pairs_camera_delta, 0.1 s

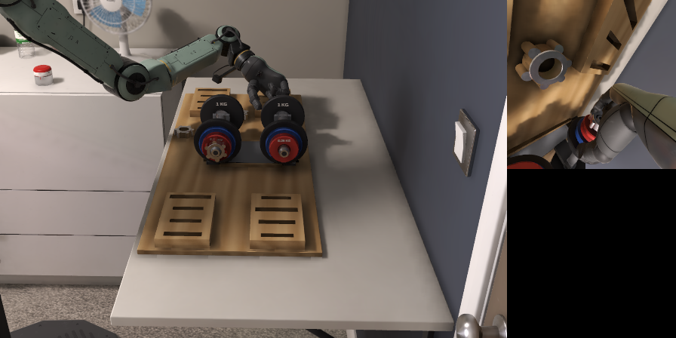R 50 -162 1661, 13 71 -69, 87 25 42, 43, tips 20 14 148, 21 99 150, 7 52 89, -13 48 79. Base. Camera 738, 1 -88 -48

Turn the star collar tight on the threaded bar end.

position x=+15 y=-13 z=-8 rotation rx=+0.4 ry=+0.0 rz=-0.4 grip=+1 thumb thumb_x=+0 thumb_y=+0 thumb_z=+0 index index_x=-1 index_y=+2 index_z=+0 middle middle_x=+0 middle_y=+0 middle_z=+0 ring ring_x=+0 ring_y=+0 ring_z=-1 | base forward=+0 left=+0 turn_left=+0.0
